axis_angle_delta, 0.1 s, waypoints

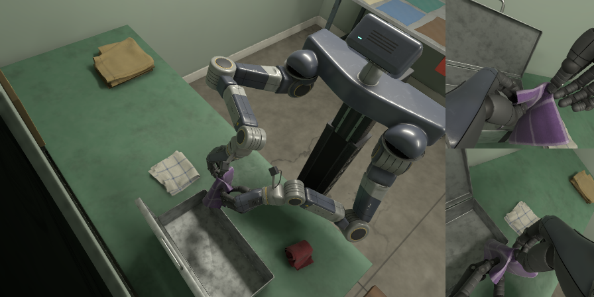R 509 -124 1105, -1 24 -97, 31 -92 -23, 0, tips 15 47 122, 21 58 126, 4 55 124, -13 52 122, -27 54 110. L 506 -87 1052, 10 -86 -49, -99 -12 0, 0, tips 16 -44 122, 21 -58 126, 4 -57 125, -12 -51 122, -28 -53 109. Base. Camera 935 265 2041, -44 -40 -80, -77 63 10

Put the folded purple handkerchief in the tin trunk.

right position: 0.3 0.9 0.3; rotation: 0.03 -0.26 0.97 12.6; thumb: 0.3 2.0 -1.1; index: -0.1 -1.8 -0.7; middle: 0.0 -0.5 -0.2; ring: 0.0 0.0 0.0; little: 0.0 0.0 0.0
left position: 0.5 1.5 0.5; rotation: 0.95 0.02 -0.31 2.9; thumb: 0.2 -2.1 -1.0; index: -0.1 1.8 -0.7; middle: 0.0 0.7 -0.3; ring: 0.0 -0.1 0.0; little: 0.0 0.0 0.0
base: 0.0 -0.1 0.0
